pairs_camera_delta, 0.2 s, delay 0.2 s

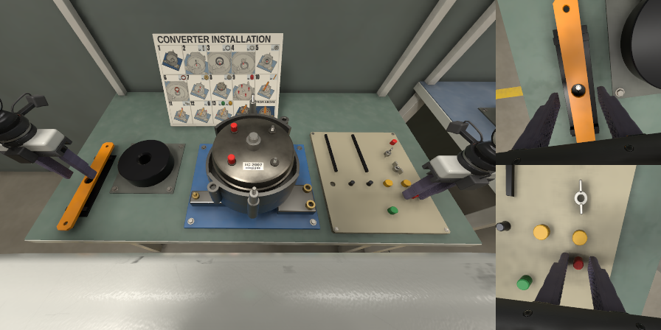R 495 87 542, 0 54 84, 100 1 0, 32. L -498 25 541, 0 54 84, 100 0 0, 61. Base. Head 0 57. Camera 518, 0 -54 -84

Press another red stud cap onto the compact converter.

R: position x=+0 y=-2 z=-3 grip=-25 | L: position x=+0 y=+0 z=+0 | base forward=+0 left=+0 turn_left=+0.0 | head pan=+0.1 tilt=+0.0
